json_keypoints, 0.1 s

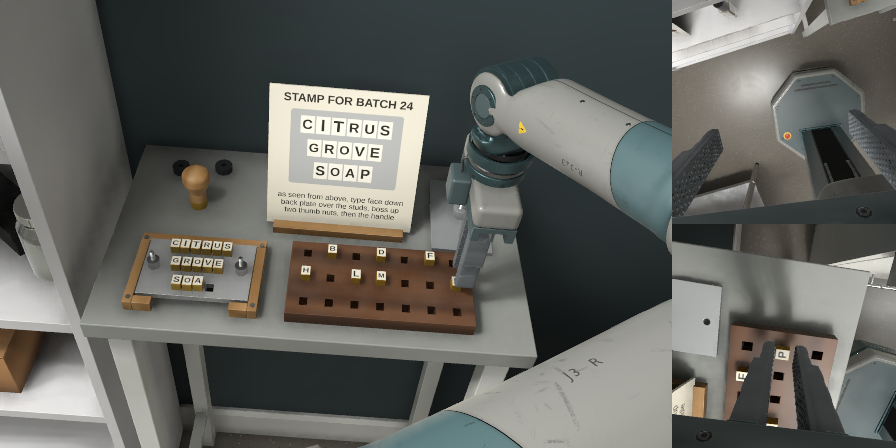R 598 -420 956, -1 0 -100, -99 -14 0, 19. L 331 160 1233, 0 0 -100, 0 -100 0, 128. Camera 6 -332 1611, 69 9 -72, 19 -98 6
{"right": {"points": [598.2, -420.0, 1076.1, 616.9, -416.8, 956.0, 578.3, -422.2, 956.2]}, "left": {"points": [331.1, 159.7, 1353.1, 330.9, 85.8, 1233.0, 330.9, 233.8, 1233.2]}}

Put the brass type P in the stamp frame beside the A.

{"right": {"points": [597.6, -422.2, 1057.9, 617.2, -419.1, 938.0, 578.6, -424.5, 937.9]}, "left": {"points": [330.8, 160.2, 1353.1, 330.8, 86.2, 1233.1, 330.5, 234.2, 1233.1]}}
